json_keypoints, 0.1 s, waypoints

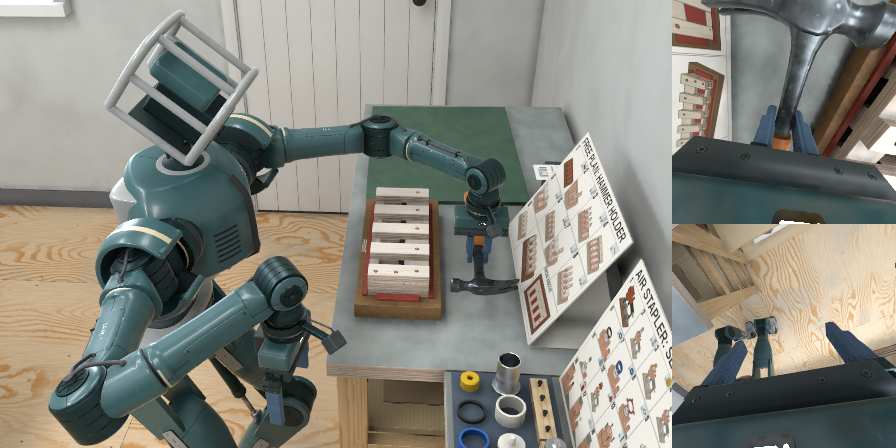R 344 -338 1042, 0 0 -100, 0 -100 0, 110. L 578 223 928, -1 5 -100, -98 -17 0, 22. Base. Camera 653 -1086 1899, -24 79 -56, 96 27 -3
{"right": {"points": [344.4, -338.0, 1162.2, 344.3, -273.0, 1042.2, 344.3, -403.0, 1042.2]}, "left": {"points": [578.6, 217.7, 1048.3, 557.1, 219.7, 928.4, 598.8, 227.0, 928.5]}, "base": [0.0, 0.0, 0.000]}

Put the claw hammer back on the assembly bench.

{"right": {"points": [343.7, -338.4, 1162.1, 343.7, -273.4, 1042.1, 343.7, -403.4, 1042.1]}, "left": {"points": [577.7, 217.0, 1009.1, 568.2, 220.5, 889.1, 587.9, 224.0, 889.4]}, "base": [-0.3, 0.0, 0.000]}
